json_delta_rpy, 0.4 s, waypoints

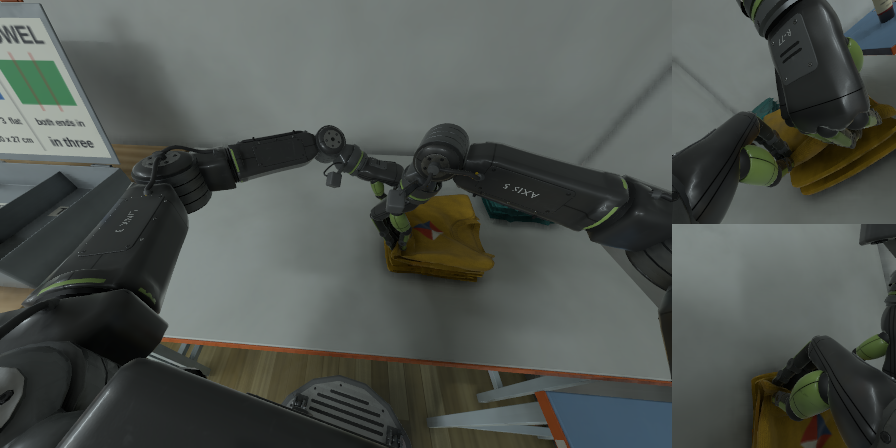R 424 -20 70, -17 -35 -92, 41 83 -39, 3, tips 13 29 124, 21 47 124, 2 48 126, -12 47 121, -27 49 110. L 541 -10 79, 5 -38 -92, -13 92 -38, 0, tips 16 -43 123, 19 -55 126, 5 -52 125, -13 -47 122, -28 -49 109. Base. Camera 100 22 459, 65 18 -73, 27 -96 0

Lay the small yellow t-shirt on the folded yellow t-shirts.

{"right": {"position": {"x": 0.5, "y": -1.5, "z": 0.6}, "rotation": {"roll": 0.0, "pitch": 0.0, "yaw": -0.1}, "grip": 0.00, "thumb": {"thumb_x": 6.7, "thumb_y": 35.6, "thumb_z": -15.2}, "index": {"index_x": -2.0, "index_y": -16.9, "index_z": -8.6}, "middle": {"middle_x": 3.3, "middle_y": -11.4, "middle_z": -6.0}, "ring": {"ring_x": 0.7, "ring_y": -3.3, "ring_z": -1.7}, "little": {"little_x": -0.5, "little_y": 0.8, "little_z": 0.0}}, "left": {"position": {"x": 0.4, "y": -1.0, "z": -0.1}, "thumb": {"thumb_x": 3.1, "thumb_y": -28.2, "thumb_z": -14.9}, "index": {"index_x": 0.6, "index_y": 20.3, "index_z": -9.4}, "middle": {"middle_x": -0.2, "middle_y": 7.4, "middle_z": -3.9}, "ring": {"ring_x": 0.0, "ring_y": 0.1, "ring_z": 0.0}, "little": {"little_x": 0.1, "little_y": 0.0, "little_z": 0.0}}}
